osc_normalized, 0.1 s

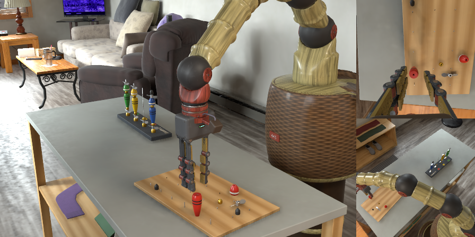R 697 368 112, 0 -1 -100, -97 -24 1, 38. Base. Camera 1148 1339 628, -37 -88 -31, -92 39 -3

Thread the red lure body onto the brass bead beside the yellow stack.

[0.004, 0.021, -0.020, 0.000, 0.000, 0.000, 0.43, 0.000, 0.000, 0.000]
